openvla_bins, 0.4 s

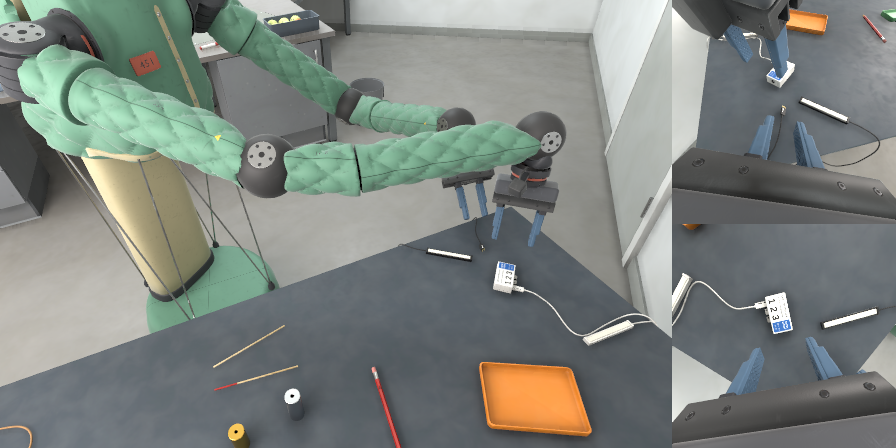R 364 24 872, -4 89 45, -92 -20 33, 59. L 314 -26 962, 16 97 -17, -97 18 13, 29. Camera 1471, -7 -75 -65

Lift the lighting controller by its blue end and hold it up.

127 163 144 128 128 128 125 128 128 128 128 128 128 67
